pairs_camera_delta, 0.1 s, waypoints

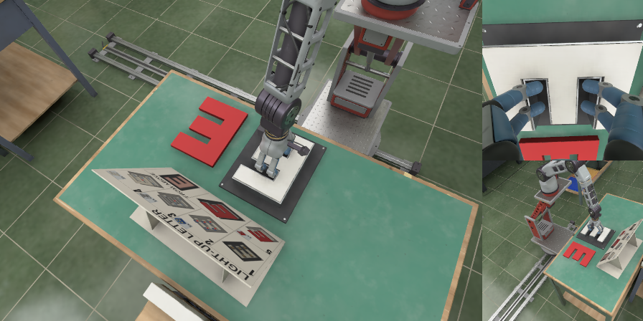R 101 -2 831, 8 46 88, -52 78 -35, 57, tips 18 -36 136, 18 37 137, -18 37 137, -18 -37 137. Base. Camera 801, -7 -45 -89

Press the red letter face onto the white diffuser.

position x=-2 y=-9 z=-19 rotation rx=+0.8 ry=-0.5 rz=+0.2 grip=+1 thumb thumb_x=+0 thumb_y=-1 thumb_z=+0 index index_x=+0 index_y=+0 index_z=+0 middle middle_x=+0 middle_y=+0 middle_z=+0 ring ring_x=+0 ring_y=+0 ring_z=+0 | base forward=+0 left=+0 turn_left=+0.0
